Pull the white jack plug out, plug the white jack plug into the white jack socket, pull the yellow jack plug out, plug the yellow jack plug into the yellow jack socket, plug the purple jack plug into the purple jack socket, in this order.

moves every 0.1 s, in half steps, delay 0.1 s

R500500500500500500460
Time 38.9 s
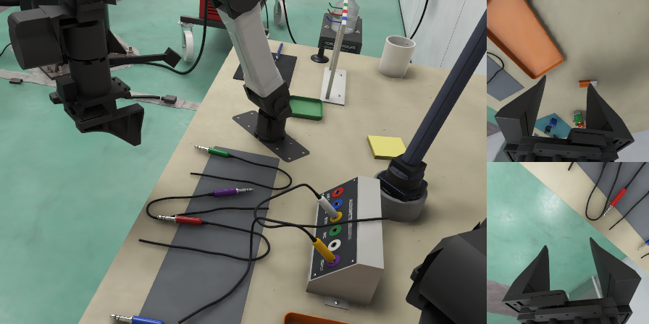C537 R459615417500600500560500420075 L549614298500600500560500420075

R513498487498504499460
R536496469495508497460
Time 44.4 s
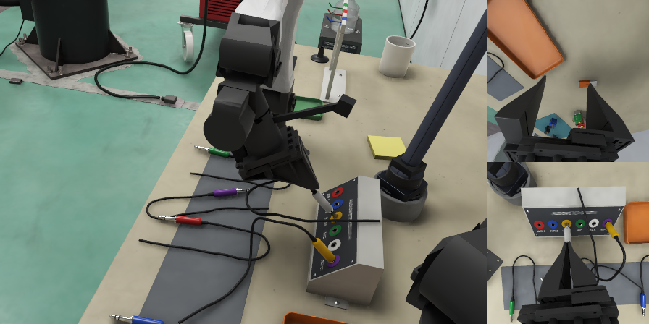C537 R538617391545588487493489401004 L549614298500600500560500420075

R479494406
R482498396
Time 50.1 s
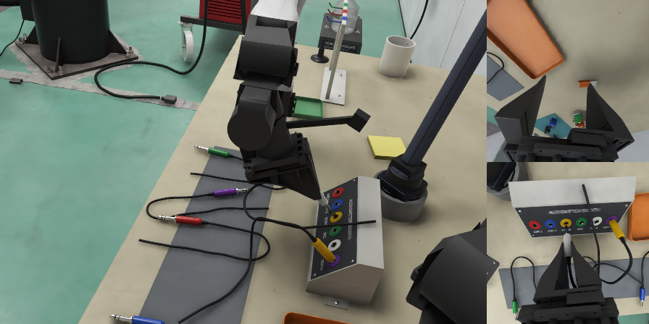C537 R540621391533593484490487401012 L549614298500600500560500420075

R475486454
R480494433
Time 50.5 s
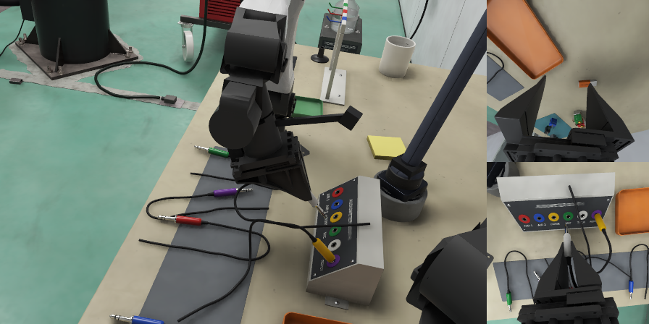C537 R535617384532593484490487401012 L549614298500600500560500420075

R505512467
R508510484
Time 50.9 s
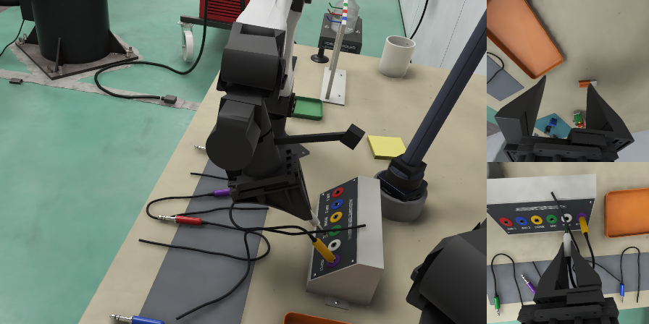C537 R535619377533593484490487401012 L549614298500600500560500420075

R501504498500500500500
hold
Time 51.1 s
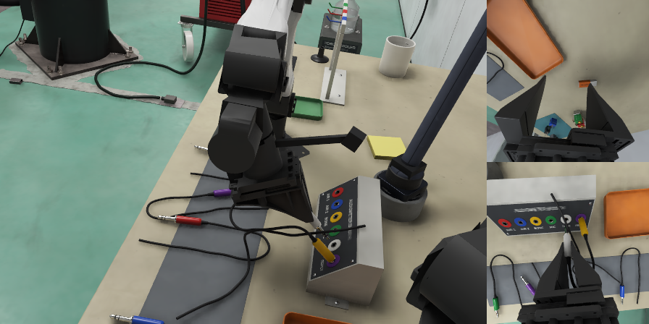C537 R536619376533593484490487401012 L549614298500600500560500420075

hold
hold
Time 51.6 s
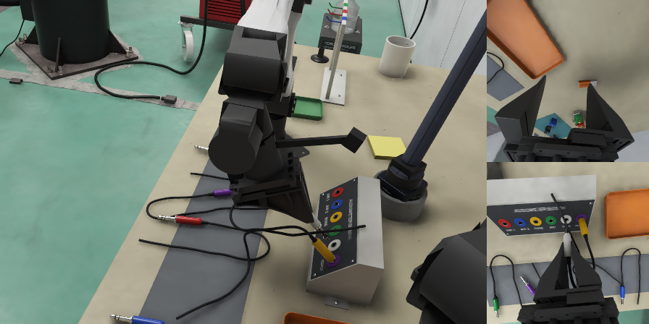C537 R536620376533593484490487401012 L549614298500600500560500420075

R513514495
R513514495
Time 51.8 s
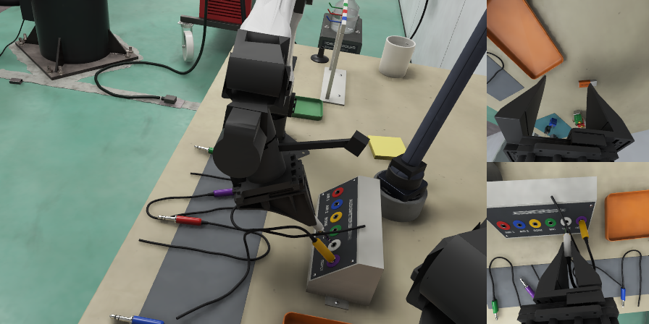C537 R537621376533593484490487401012 L549614298500600500560500420075

R511512495
R507510497
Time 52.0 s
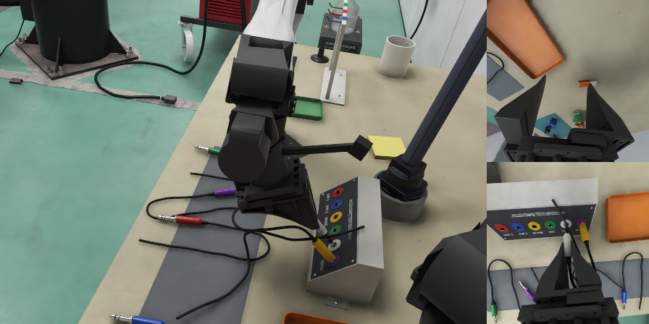C537 R539622375533593484490487401012 L549614298500600500560500420075

R503506499500500500500
hold
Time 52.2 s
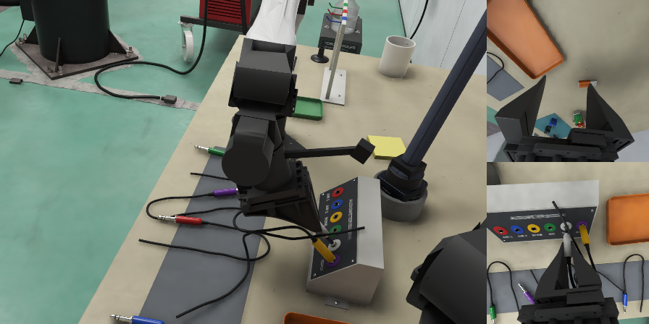C537 R539623375533593484490487401012 L549614298500600500560500420075

hold
R509508501501498498500
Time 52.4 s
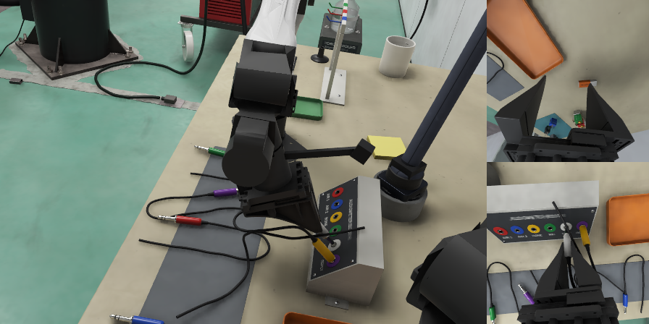C537 R540623375533593484490487401012 L549614298500600500560500420075

R518514502502498497500
R524516504503498495500
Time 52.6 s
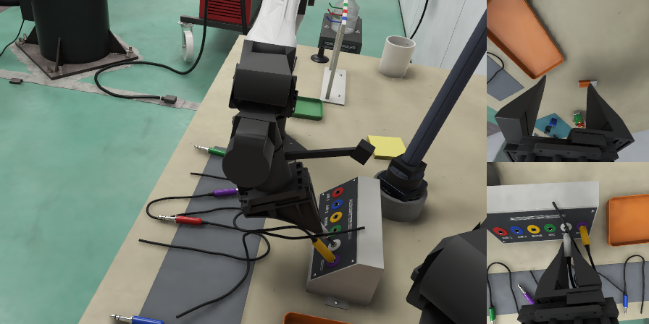C537 R540624375534593484490487401012 L549614298500600500560500420075

R527516506506496495500
R528516509506496495500
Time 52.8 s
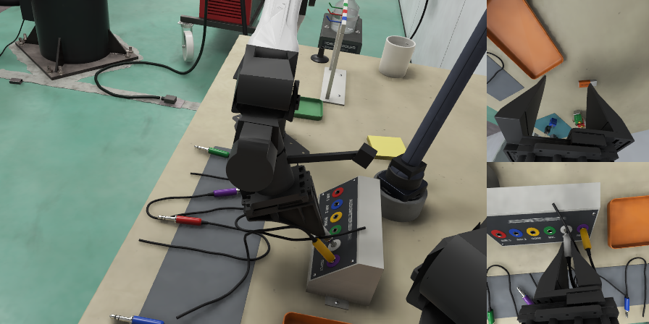C537 R541625375534593484490487401012 L549614298500600500560500420075

R529518510507496493500
R534520511
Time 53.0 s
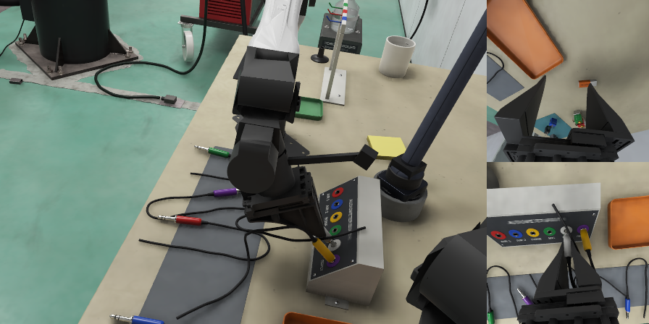C537 R542625375535593485490488401012 L549614298500600500560500420075

R533518513506494492500
R529512515
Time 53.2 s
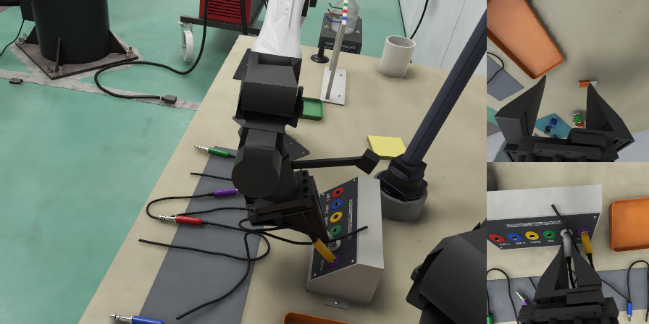C537 R544627375535593485490488401012 L549614298500600500560500420075

R524508514
R513504509505498496500
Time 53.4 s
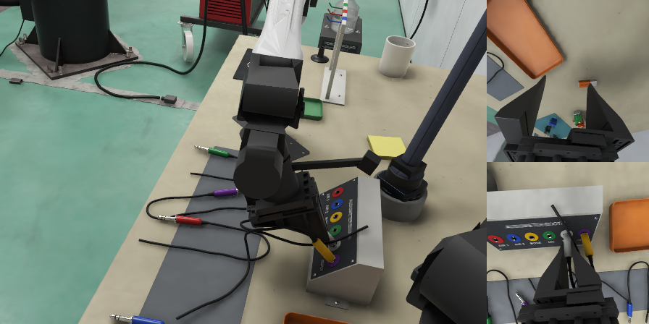C537 R544627375535592485490487401012 L549614298500600500560500420075

R502500504503500499500
R496498499502500501500
R491496499501502503500
R492496497
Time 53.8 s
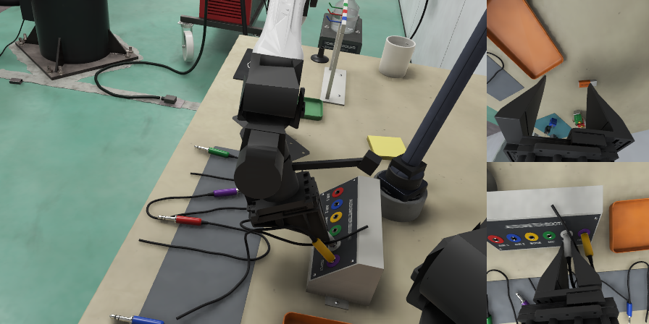C537 R543627374534593485490487401012 L549614298500600500560500420075

hold
R498498499499500502500
hold
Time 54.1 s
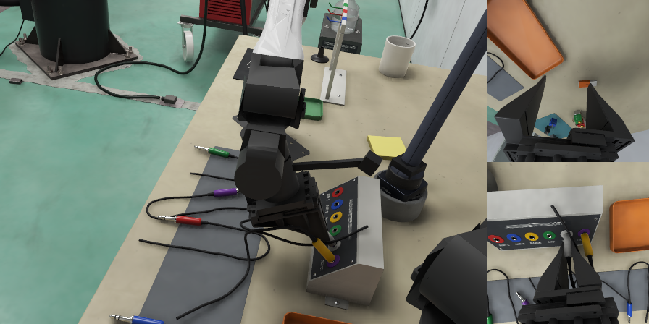C537 R543627374534593484489487401012 L549614298500600500560500420075

R496498499
R496498499499500502511
hold
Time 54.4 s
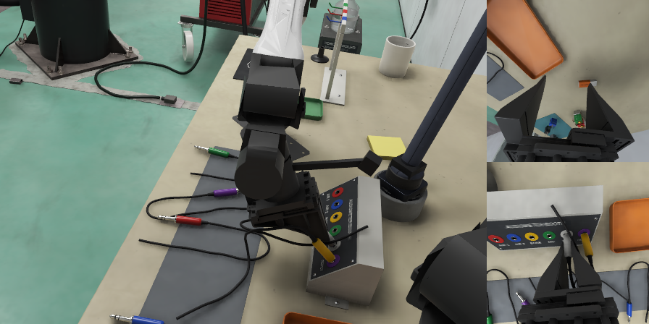C537 R542627374534593484489487401016 L549614298500600500560500420075

hold
hold
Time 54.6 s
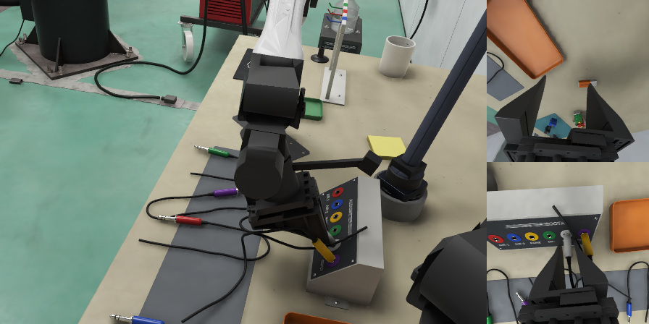C537 R542627374534593484489487401023 L549614298500600500560500420075

R499494502
R507474505
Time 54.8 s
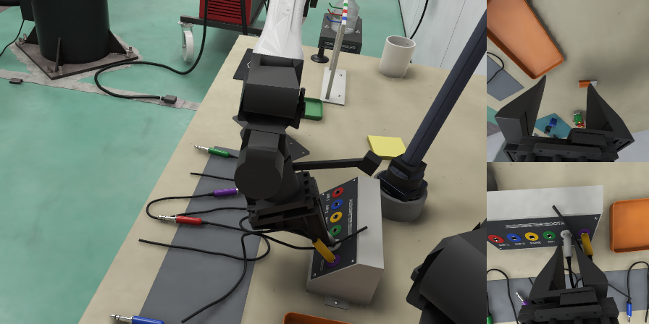C537 R542627374534593484489487401023 L549614298500600500560500420075

R514452505
R513434499500500500500
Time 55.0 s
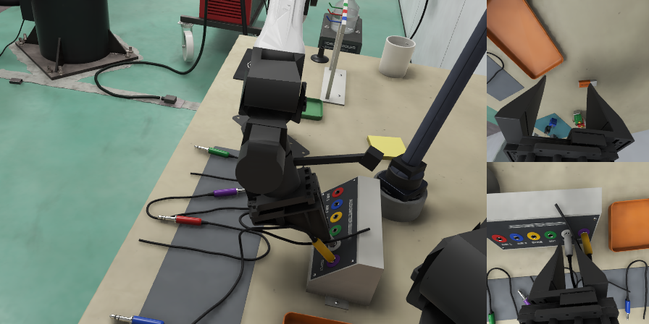C537 R543624375533593484489487401023 L549614298500600500560500420075

R507432490499498497500
R489456470501500496500
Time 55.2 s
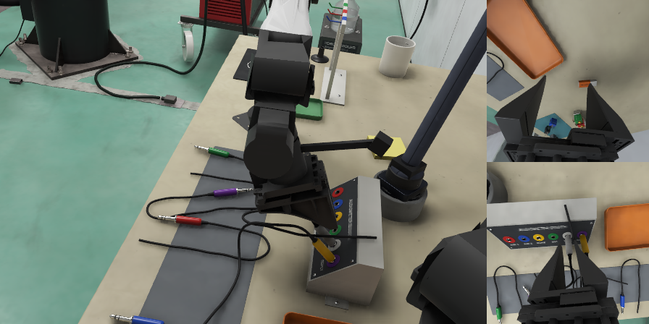C537 R544617374534593484489487401023 L549614298500600500560500420075

R473492458500500493500
R474526463
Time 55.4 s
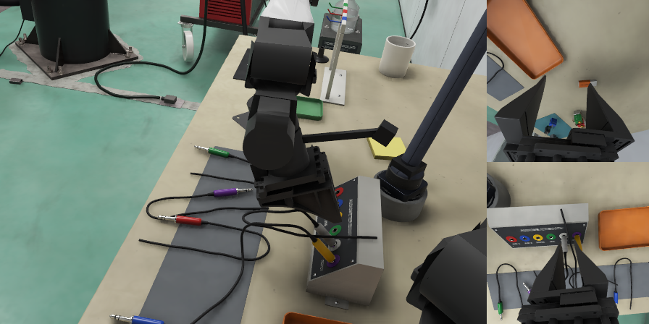C537 R544614372535592484490487401023 L549614298500600500560500420075

R483548479
R492552490
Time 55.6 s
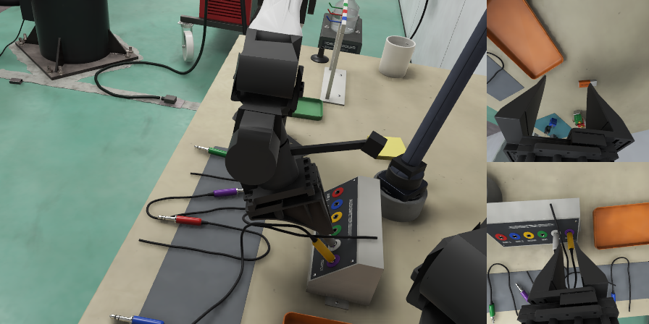C537 R541617368537592484489487401023 L549614298500600500560500420075

R497550493
R501536496
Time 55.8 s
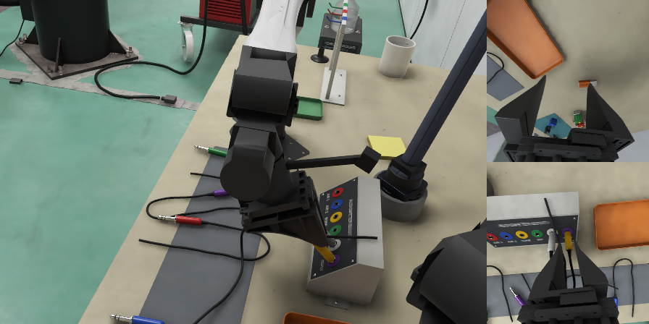C537 R540622367536592484489487401023 L549614298500600500560500420075

R502524497
R501512498
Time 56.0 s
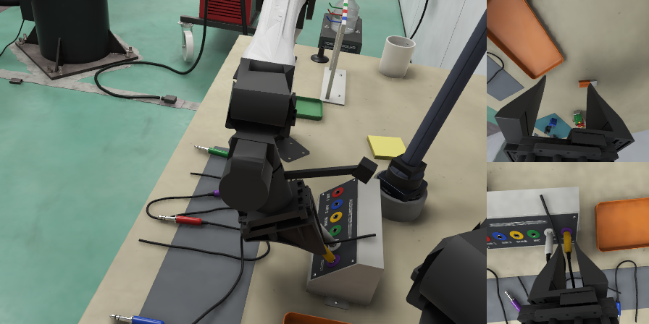C537 R540625367536592484489487401023 L549614298500600500560500420075

R501508498
hold
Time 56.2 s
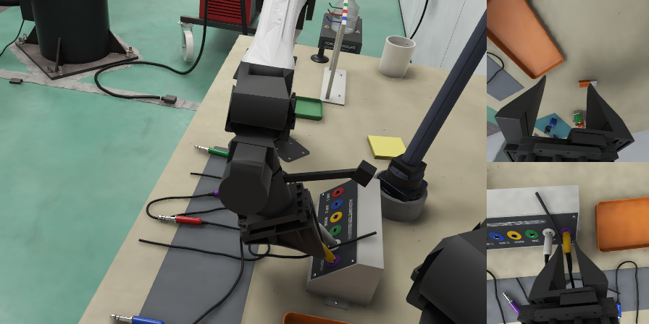C537 R540626367536592484489487401023 L549614298500600500560500420075

hold
R500502500
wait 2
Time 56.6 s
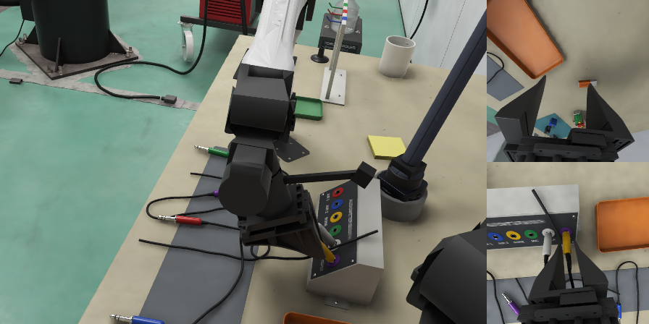C537 R540626366536592484489487401023 L549614298500600500560500420075

hold
R500502500501500498477
hold
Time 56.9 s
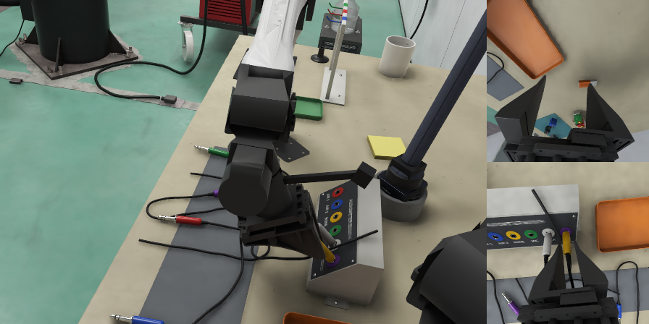C537 R540626366537592484489487401021 L549614298500600500560500420075

R501500498
hold
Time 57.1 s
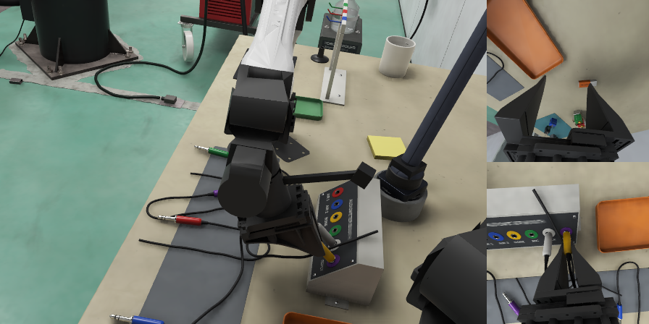C537 R540627367537592484489487401012 L549614298500600500560500420075

hold
hold
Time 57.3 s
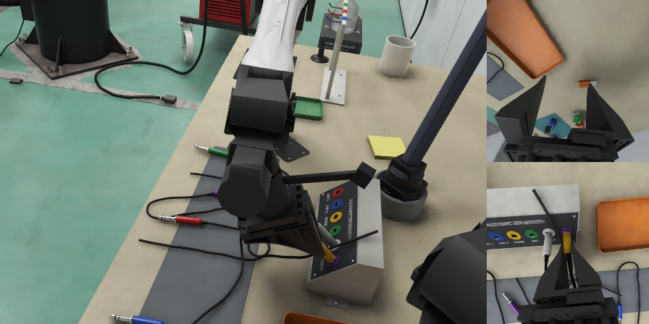C537 R540627367537592484489487401012 L549614298500600500560500420075

R498498499500500500500
R486488503501500503500
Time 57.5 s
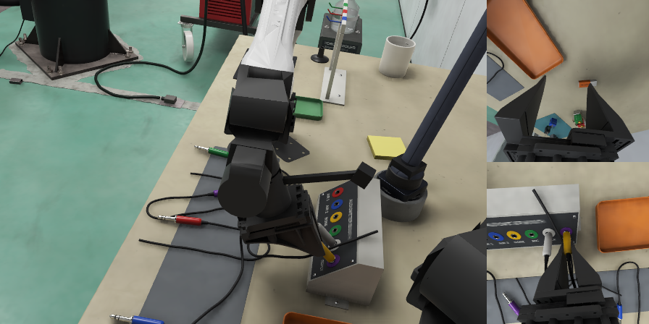C537 R540627367537592484489487401012 L549614298500600500560500420075

R474478506
R467466509
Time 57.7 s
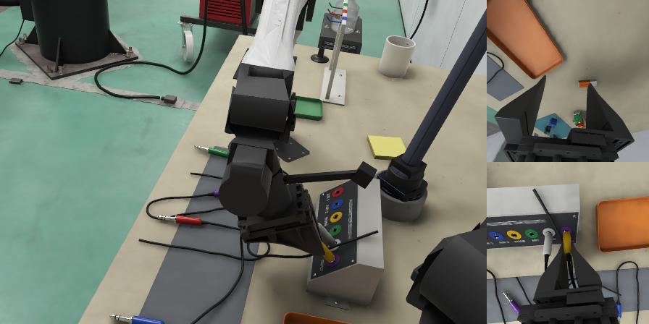C537 R539626367536592484489487401012 L549614298500600500560500420075

R464458510
R466454511500500500500
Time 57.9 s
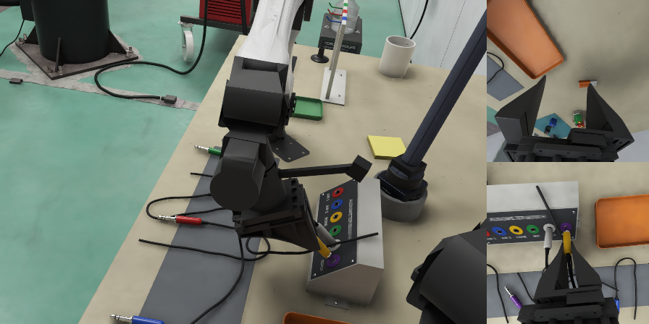C537 R536623367536592485489488401012 L549614298500600500560500420075

R477456516
R501458530
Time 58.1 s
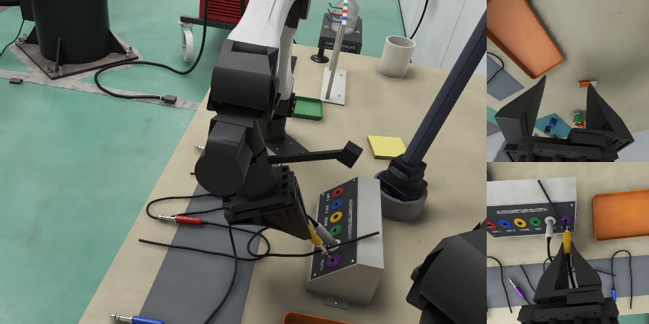C537 R533619368536592484489487401012 L549614298500600500560500420075

R522460546499498497500
R524474567
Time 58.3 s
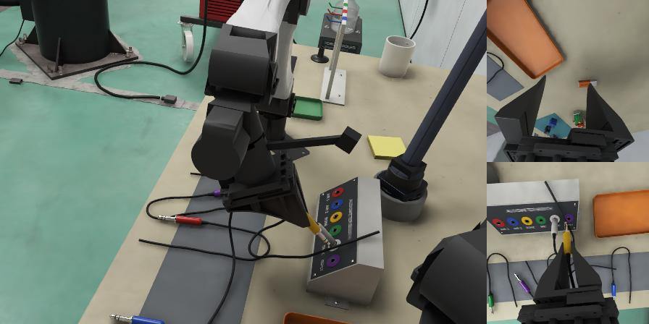C537 R533615371536592485490488401012 L549614298500600500560500420075

R520490584
R513506591500500500500
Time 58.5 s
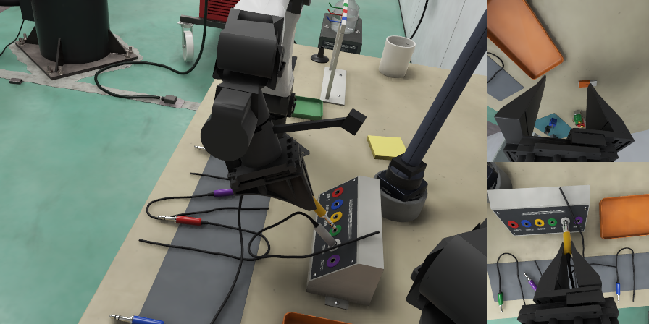C537 R536613378537592485490488401012 L549614298500600500560500420075

R507516582
R502528557
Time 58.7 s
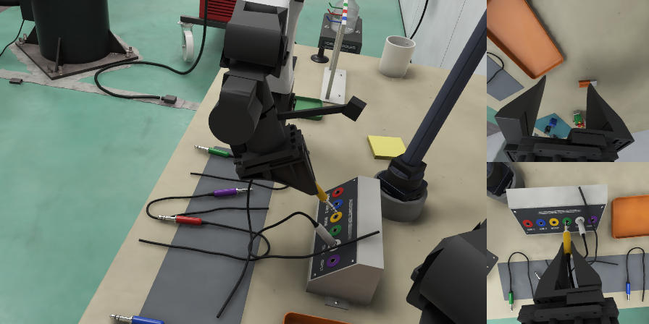C537 R537614387536592485490488401012 L549614298500600500560500420075

R501532527
R503526509
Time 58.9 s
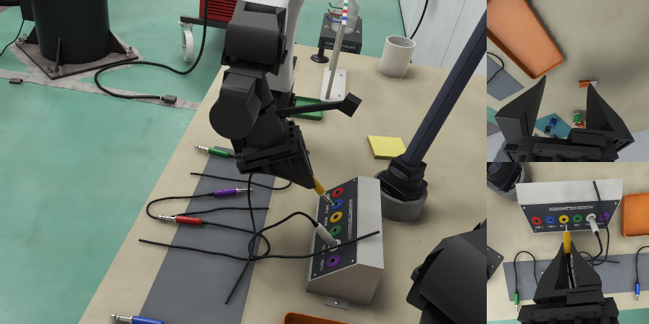C537 R537616392536592485490488401012 L549614298500600500560500420075

R507514500
R508506498
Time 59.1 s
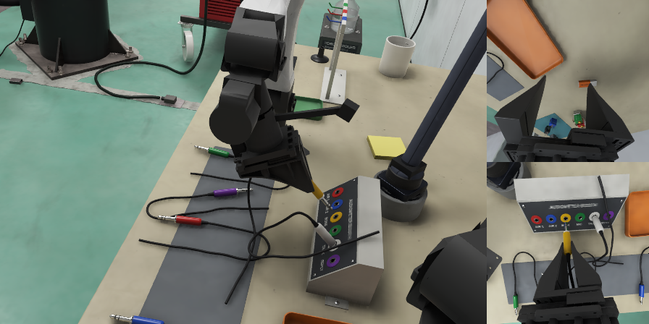C537 R537619392536592485490488401012 L549614298500600500560500420075

hold
R503502499
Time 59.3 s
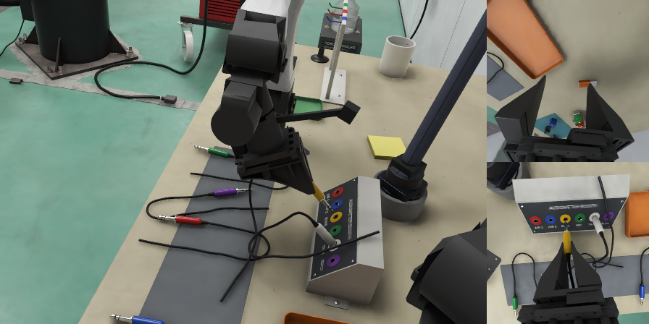C537 R538619392536592485490487401012 L549614298500600500560500420075

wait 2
R500502500
R498506499
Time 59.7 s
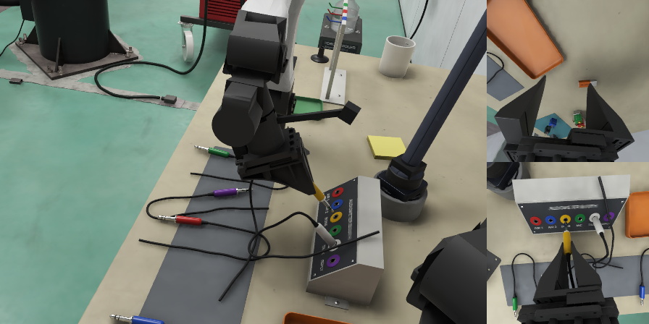C537 R538619392536592485490487401012 L549614298500600500560500420075

R501508498
R507510497
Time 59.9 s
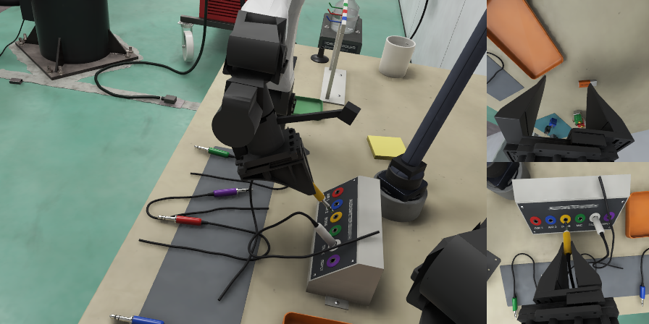C537 R538620392536592485490488401012 L549614298500600500560500420075

R511512498
R517514497
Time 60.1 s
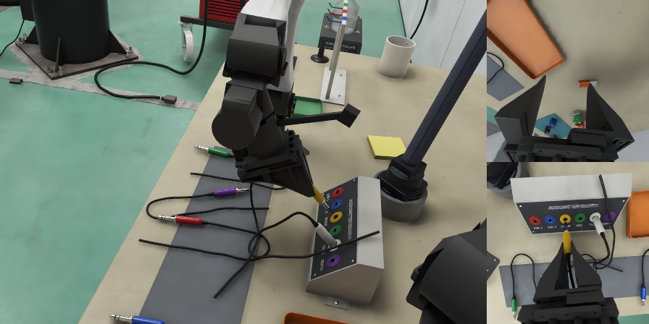C537 R538621392536592485490488401012 L549614298500600500560500420075

R519516496
R521518497
